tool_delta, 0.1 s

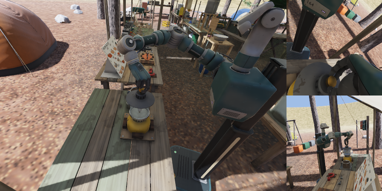R 24 385 543, -1 100 0, 75 1 -66, 20, tips 12 26 124, 24 61 125, 5 61 125, -10 43 56, -22 42 51. Camera 1441, 5 62 78, 100 -8 0

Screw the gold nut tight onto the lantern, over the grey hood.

R500500501500500559485t506519495i499492497m500493498r500500500l501499501
